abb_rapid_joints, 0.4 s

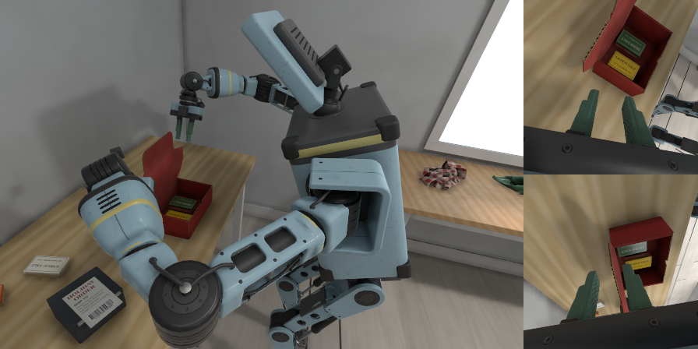R joints 119 39 -89 78 -69 79 -51, 591 -184 224, 0 41 -91, -100 1 0, 31. L joints 103 55 -71 99 108 -71 -29, 534 202 218, 11 -60 -80, -95 -31 10, 31. Torso joints 428. Base. Camera 159 728 716, 10 -84 -54, -98 -19 11
T_ROB_R: MoveAbsJ [119.3,39.1,-88.9,78.1,-68.5,79.5,-51.1], vmax, fine, tool0;
T_ROB_R: g_MoveTo 31.3;
T_ROB_L: MoveAbsJ [103.3,55.2,-71.3,99.4,107.9,-70.6,-29.0], vmax, fine, tool0;
T_ROB_L: g_MoveTo 31.2;
Set_torso [427.7];
Set_base [0.0,0.0,0.0];

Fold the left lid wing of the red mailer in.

T_ROB_R: MoveAbsJ [119.6,39.2,-88.7,78.2,-68.5,79.7,-51.0], vmax, fine, tool0;
T_ROB_L: MoveAbsJ [102.4,48.3,-69.8,83.3,115.7,-74.3,-53.5], vmax, fine, tool0;
Set_torso [425.7];
